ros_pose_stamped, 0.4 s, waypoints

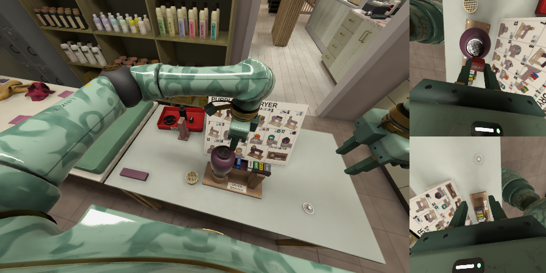R 357 -303 335, -1 1 -100, -100 2 1, 48. L 399 -24 280, 0 1 -100, 100 -7 0, 29. Base. Head 12 52. Camera 121 15 643, 60 13 -79, 21 -98 0
right_pose: {position: {x: 0.3570, y: -0.3030, z: 0.3350}, orientation: {x: 0.701, y: -0.713, z: -0.009, w: 0.001}}
right_gripper: {position: 0.0482}
left_pose: {position: {x: 0.3992, y: -0.0243, z: 0.2798}, orientation: {x: -0.731, y: -0.682, z: -0.002, w: 0.002}}
left_gripper: {position: 0.0293}
base: {forward: 0.0000, left: 0.0000, turn_left: 0.000}
head: {pan: 0.210, tilt: 0.908}

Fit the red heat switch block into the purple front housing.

right_pose: {position: {x: 0.3570, y: -0.3027, z: 0.3351}, orientation: {x: 0.701, y: -0.713, z: -0.009, w: 0.000}}
left_pose: {position: {x: 0.3885, y: -0.0759, z: 0.2495}, orientation: {x: -0.712, y: -0.703, z: 0.000, w: -0.001}}
left_gripper: {position: 0.0000}
head: {pan: 0.208, tilt: 0.907}
